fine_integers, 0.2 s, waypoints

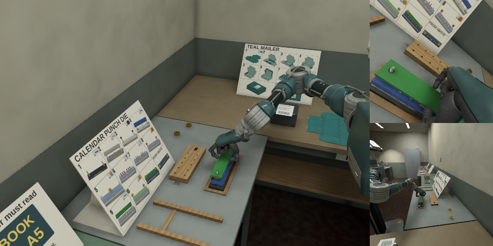R 490 -205 857, 0 2 -100, 98 -18 0, 26, tips 17 19 107, 16 75 108, 6 45 63, -10 42 56, -22 42 51. Base. Camera 459 885 1632, 15 -86 -49, -99 -17 0
49002,-20531,85725,-24050,-19957,-220,2581,1655,1895,10731,1645,7459,10815,650,4493,6256,-1017,4190,5590,-2211,4211,5067,0,0,0

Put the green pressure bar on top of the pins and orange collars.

49030,-20514,87287,-24053,-19959,-217,3132,1541,1339,11033,1594,8011,11066,650,4444,6502,-1022,4140,5686,-2172,4213,5059,-9,19,-5
